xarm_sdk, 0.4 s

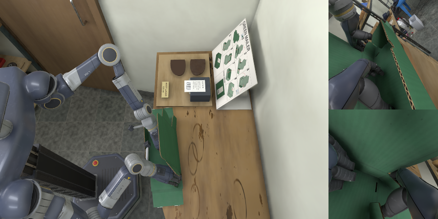R 520 -106 894, 7 0 -100, 96 -28 7, 83, tips 14 7 126, 13 107 123, 1 102 125, -14 100 121, -30 96 107. L 520 42 878, 36 -1 -93, -15 99 -7, 83, tips 11 8 123, 16 -85 126, 4 -96 125, -12 -97 122, -27 -97 106. Base. Camera 565 -338 2022, -2 46 -89, 99 -10 -8
right.set_servo_cartesian([519.7, -106.2, 893.9, 176.0, -1.1, 73.7])
right.set_gripper_position(733)
right.move_thumb(14.3, 7.0, 126.1)
right.move_index(12.7, 107.2, 122.7)
right.move_middle(0.6, 102.4, 124.6)
right.move_ring(-13.7, 100.3, 121.0)
right.move_little(-29.7, 96.1, 106.5)
left.set_servo_cartesian([519.8, 41.6, 877.9, -175.5, 20.9, -169.7])
left.set_gripper_position(739)
left.move_thumb(10.5, 7.8, 122.9)
left.move_index(16.3, -84.9, 125.9)
left.move_middle(3.9, -96.4, 125.1)
left.move_ring(-12.2, -96.8, 121.7)
left.move_little(-27.5, -96.9, 106.1)
base.move(0.0, 0.0, 0.0)

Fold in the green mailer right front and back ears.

right.set_servo_cartesian([510.9, -77.4, 879.1, 178.9, 0.1, 76.2])
right.set_gripper_position(850)
right.move_thumb(15.3, -14.2, 122.2)
right.move_index(21.4, 101.6, 125.5)
right.move_middle(2.6, 104.2, 125.6)
right.move_ring(-12.4, 105.4, 121.2)
right.move_little(-27.3, 104.1, 102.7)
left.set_servo_cartesian([520.6, 42.6, 858.8, -177.9, 20.1, -170.2])
left.set_gripper_position(737)
left.move_thumb(14.9, 1.4, 124.2)
left.move_index(20.9, -95.8, 125.7)
left.move_middle(4.0, -95.9, 125.1)
left.move_ring(-12.2, -96.6, 121.7)
left.move_little(-27.5, -97.4, 105.8)
base.move(-0.1, 0.1, 0.0)
